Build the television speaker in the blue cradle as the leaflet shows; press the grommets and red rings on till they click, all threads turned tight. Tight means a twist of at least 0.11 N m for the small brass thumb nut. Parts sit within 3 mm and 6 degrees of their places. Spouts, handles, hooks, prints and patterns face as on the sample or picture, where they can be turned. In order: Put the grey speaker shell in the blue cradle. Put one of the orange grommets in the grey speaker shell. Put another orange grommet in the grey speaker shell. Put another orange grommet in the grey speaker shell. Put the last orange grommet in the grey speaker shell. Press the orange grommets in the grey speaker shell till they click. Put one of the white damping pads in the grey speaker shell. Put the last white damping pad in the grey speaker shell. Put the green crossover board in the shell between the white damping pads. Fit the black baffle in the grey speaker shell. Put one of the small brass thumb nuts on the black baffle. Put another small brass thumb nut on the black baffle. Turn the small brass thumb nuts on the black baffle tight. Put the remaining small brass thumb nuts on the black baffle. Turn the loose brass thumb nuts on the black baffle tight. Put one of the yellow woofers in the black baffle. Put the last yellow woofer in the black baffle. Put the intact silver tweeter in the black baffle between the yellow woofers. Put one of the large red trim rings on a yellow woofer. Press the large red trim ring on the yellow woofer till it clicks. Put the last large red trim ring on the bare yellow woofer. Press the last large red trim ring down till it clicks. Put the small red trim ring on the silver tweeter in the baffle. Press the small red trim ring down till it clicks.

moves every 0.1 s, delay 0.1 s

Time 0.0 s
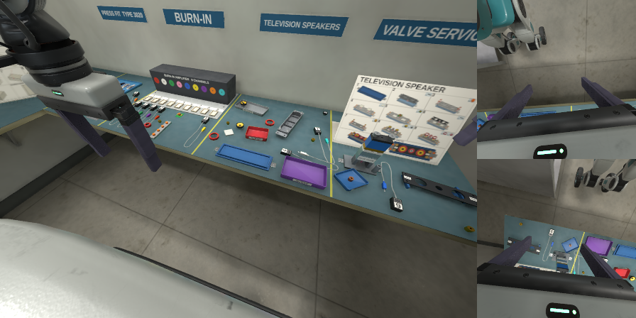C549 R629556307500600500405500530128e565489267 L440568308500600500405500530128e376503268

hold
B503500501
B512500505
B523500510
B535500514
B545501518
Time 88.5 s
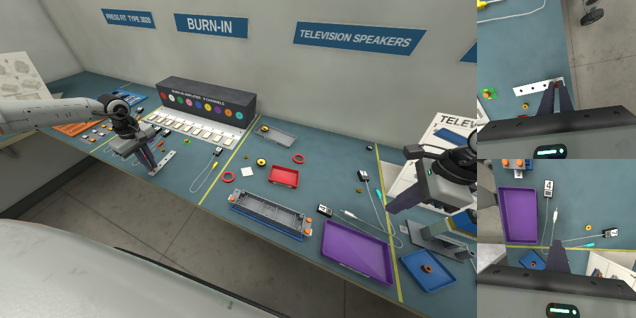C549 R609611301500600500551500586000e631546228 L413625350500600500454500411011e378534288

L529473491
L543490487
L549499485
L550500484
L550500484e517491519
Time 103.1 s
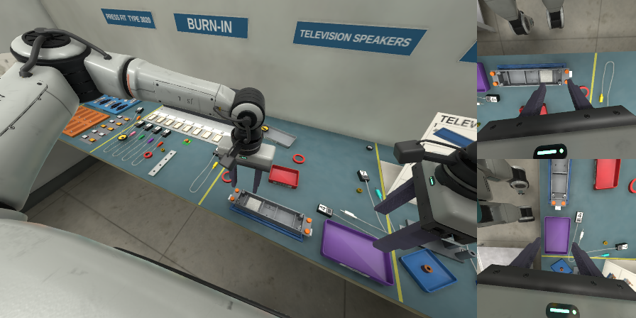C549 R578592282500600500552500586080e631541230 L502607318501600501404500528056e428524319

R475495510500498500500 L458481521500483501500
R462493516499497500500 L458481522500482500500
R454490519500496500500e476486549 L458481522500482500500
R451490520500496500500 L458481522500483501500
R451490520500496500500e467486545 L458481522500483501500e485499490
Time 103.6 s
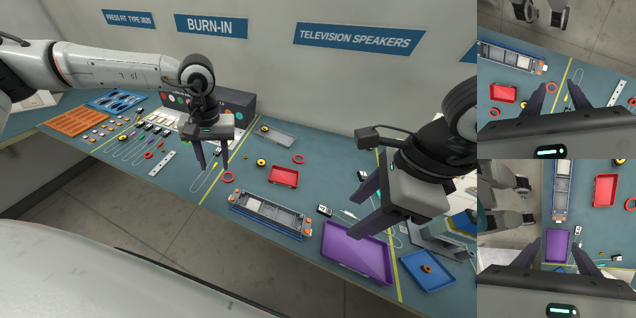C549 R562590288500600499548501588080e623539247 L479597330501600500400501495056e406522310

R450490520500496500500e465481541 L458481522500482501500e474498482
R450489521501496501500e462477536 L458481522500482500500e475498481
R450489520501497501500e460483532 L458481521500483500500e480500484
R450489520501497501500e457488530 L461481520500483501500
R451490521500496500500 L468486516500486501500
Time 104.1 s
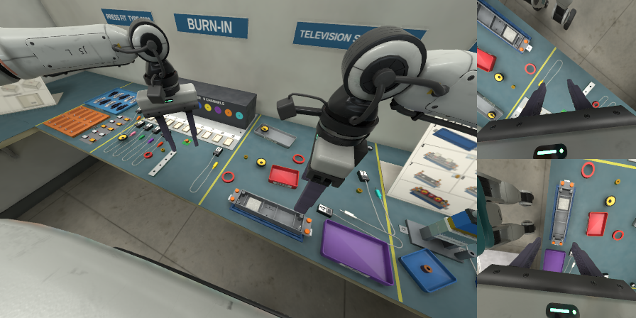C549 R535584299500600499541500591080e603528269 L456586342501600500407501462056e393521301

R451490521500496500500 L477490512500487501500
R451490520501496501500 L488495507501474501500
R453490519501496501500 L497498502501459500500
R461492516501497501500 L500500500500452500500
R472494512501498501500 L500500500500450500500e502494500
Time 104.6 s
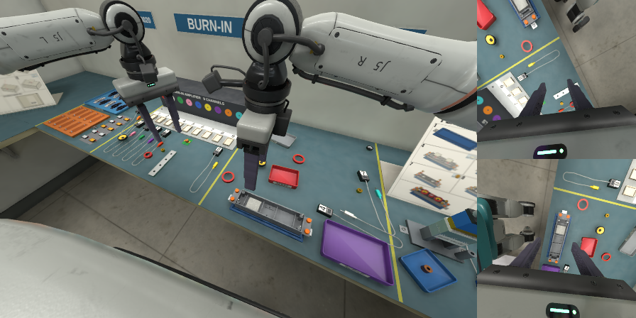C549 R508578310501600499535501594080e575523281 L445581347500600500435500424056e389521298

R486497507 L501500500500450500500
L501499500500450500500
L500500500500450500500
R500500500 L500500500500450500500
L500500500500449500500e500496499
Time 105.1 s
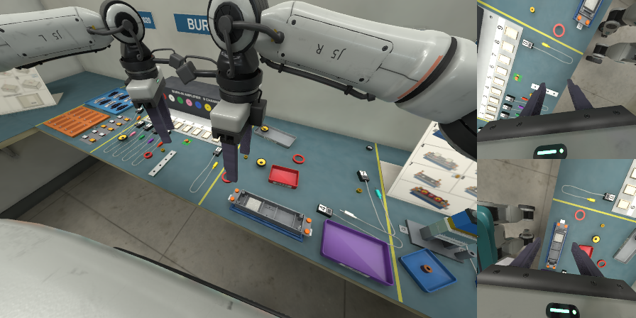C549 R500576313500600499533501594080e568522283 L445581347500600500524500403056e389519298

L500500500500449500500
L501500500500450500500
L501501500500454500500
L500500500500471500500
hold
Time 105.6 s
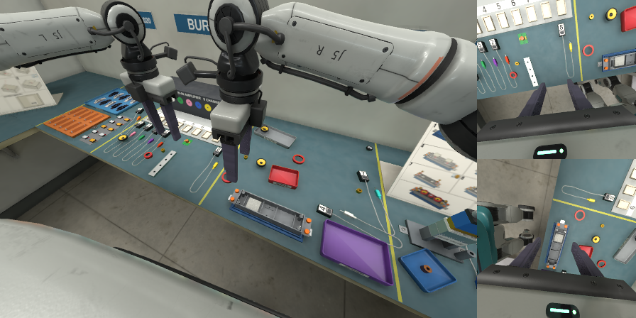C549 R500577313500600500533500594080e568522283 L445582347500600500592500462056e389519297

hold
L500500500500500500500
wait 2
B501500497
B502500491
B503500484
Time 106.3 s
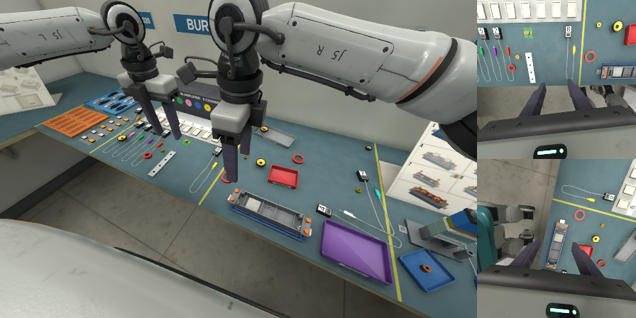C549 R500577313500600500533500594080e568523283 L445582347500600500595500470056e389519297

B504500478
L501500500 B505500472
B505500466
B506500460
R501500500 L501500500 B508499455
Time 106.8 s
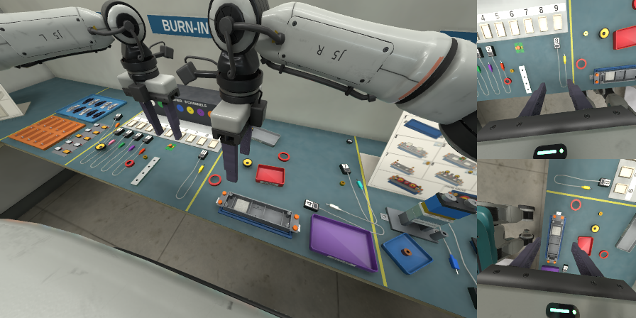C549 R500577313500600500533500594080e567522283 L446582347500600500595500470056e388519296

B509499449
Le500495498 B510500444
B511500440
B511499436
B511499431
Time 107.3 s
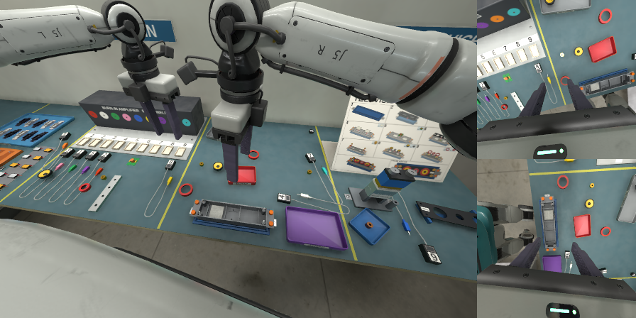C549 R500577313500600500533500594080e566522284 L446581347500600500595500470056e388517294

R501500500 L501500500 B512499428
B513499425
B514499422
B514499420
B514499419
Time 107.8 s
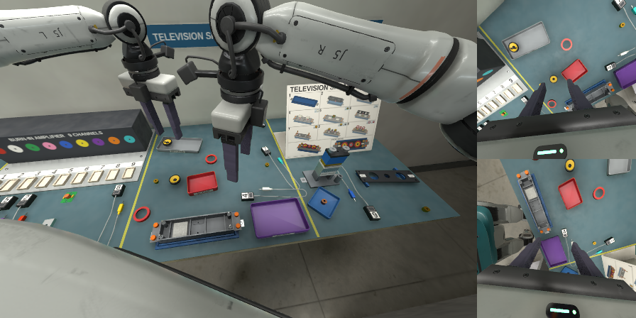C549 R500577313500600500533500594080e566522284 L446582347500600500595500470056e387517293

B514499417
B514499416
R501500500 B514499416
B515499417
B515499418
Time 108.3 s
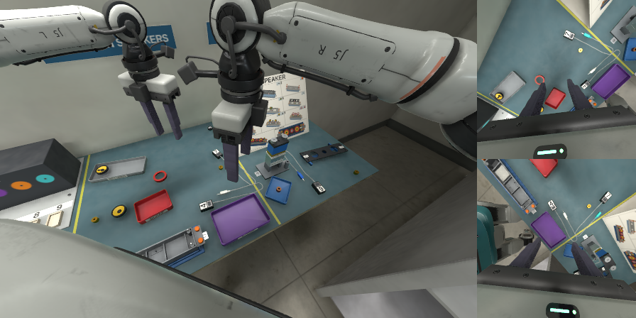C549 R501577313500600500533501594080e566522284 L446582347500600499595500470056e387517293

B514499419
B513499420
B513499422
B513499425
B513499429
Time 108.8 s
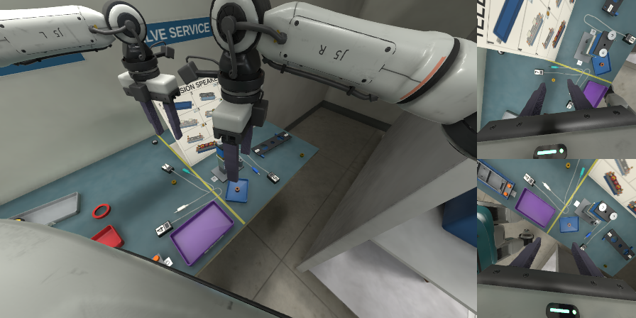C549 R501577313500600500533501594080e566523284 L446582347500600499595500470056e387517294

B512499432
B511499436
B510500440
R499500500 B509500445
L499500500 B508500450
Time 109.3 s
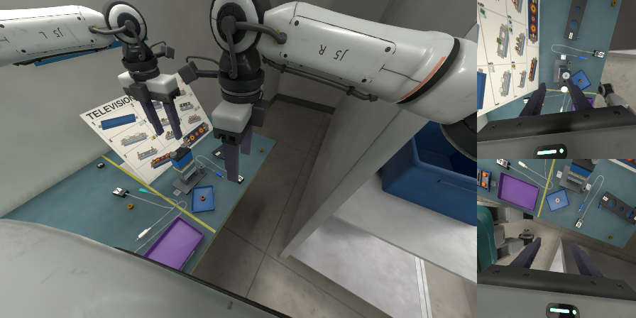C549 R501577313500600500533501594080e567523283 L446582347500600500595500470056e388517295

B508499456
B507500461
B506500467
L499500500 B505500473
B504500479
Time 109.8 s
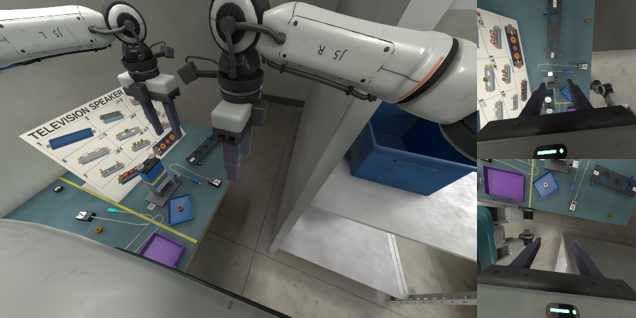C549 R500577313500600500533501594080e567522283 L446582347500600500595500470056e389517296

B502500485
R499500500 L499500499 B501500492
hold
hold
hold
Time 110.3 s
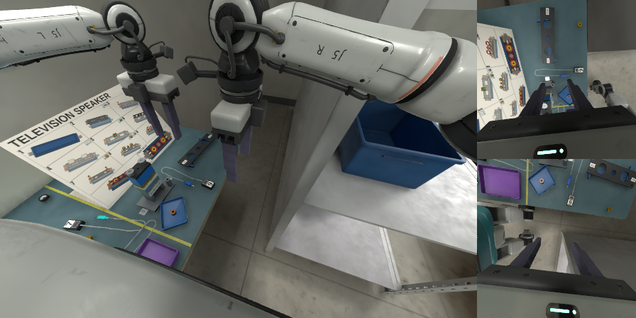C549 R500577313500600500533501594080e568523283 L445582347500600500595500470056e389517297

hold
hold
B493500500
B480500500
B471500500
B472500500
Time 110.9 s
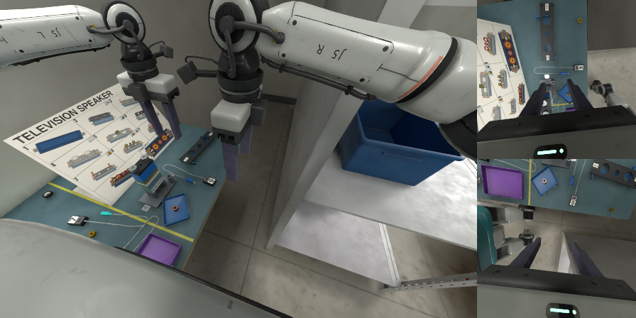C549 R500577313500600499533501594080e568522284 L445582347500600499595500470056e390517298

B484500500
hold
hold
hold
hold
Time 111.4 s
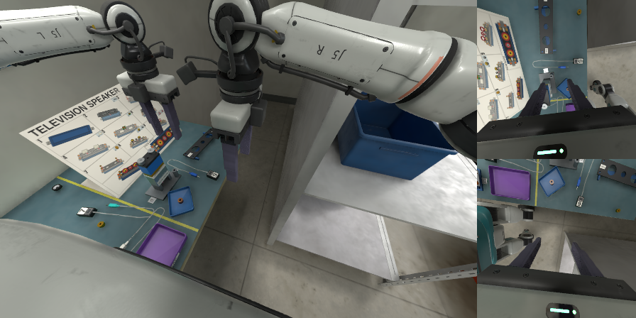C549 R500577313500600500533500594080e568522282 L445582347500600500595500470056e389517297

hold
hold
L493494510502500499500
L486487521504500499500
L479482531506500498500
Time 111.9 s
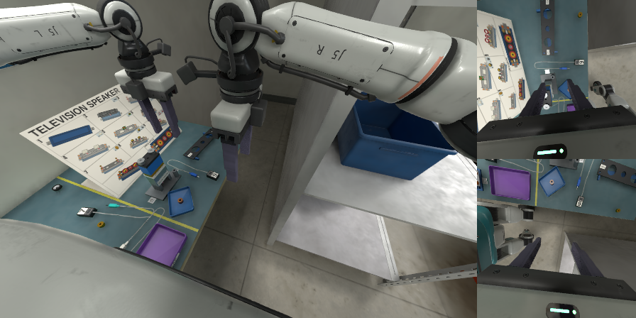C549 R500577313500600500533500594080e568522283 L443580350501600502595500470056e389517297

L475478538507501498500
L472476541508501497500
L471476541509501497500
L469478540511500497500
L466480539512500497500
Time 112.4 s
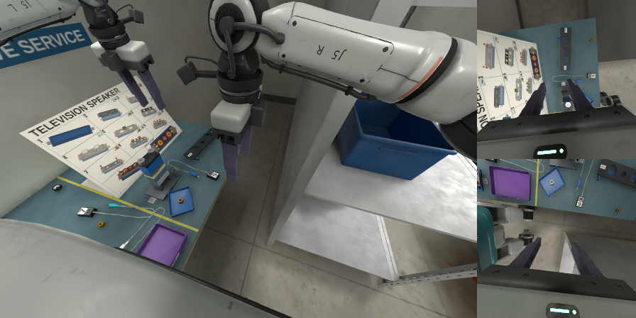C549 R500577313500600500533500594080e568522283 L429568371506599516595499469056e388517296

L461483536514500496500e490502491
L458485532515500496500
L455489528517500495500
L454492524518500494500
L453495519518500494500
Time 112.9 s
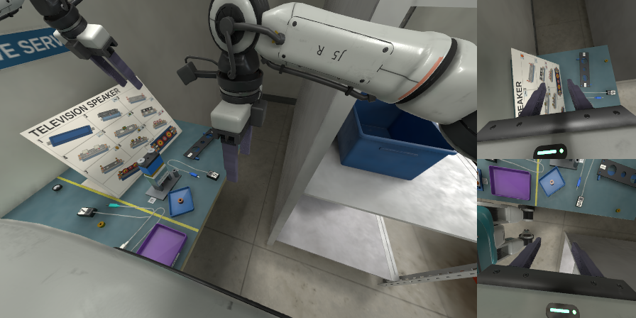C549 R500577313500600500533500594080e568523283 L406560388514590542595500468056e382520291

L454497515518500494500
L455499513518500494500
L455500511518500494500
L455500510518500494500
L455500510518500494500
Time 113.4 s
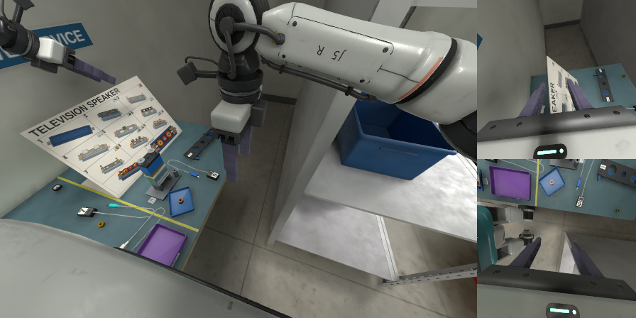C549 R500577313500600500533501594080e568523283 L381559396524568569595499468056e372532278

L455500510518500494500
L456500509517500494500
L463499507514499496500
L474498505511499497500
L488499503506500499500
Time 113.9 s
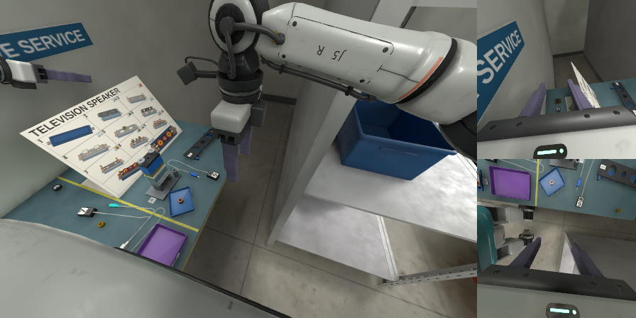C549 R500577313500600500533500594080e568523283 L358558400529542586595500468056e370536274

L496500502502500500500
L501499501
hold
hold
L500500500
